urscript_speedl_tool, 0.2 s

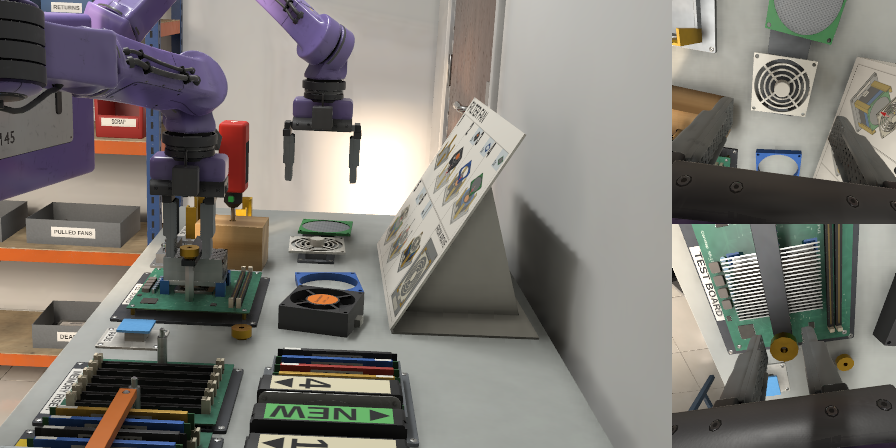R -180 325 1146, 0 100 0, 100 0 1, 35. L -14 279 1454, 0 100 0, 100 0 -2, 94. Base. Camera 415, 1 24 97, 100 -4 0

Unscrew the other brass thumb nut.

speedl(in_tool([0.000, 0.000, 0.000, 0.01, 0.00, 2.08]), a=5) # right
rq_move(159) # right
speedl(in_tool([0.000, 0.000, 0.000, 0.00, 0.00, 0.00]), a=5) # left
rq_move(0) # left
set_base([0.000, 0.000, 0.00])
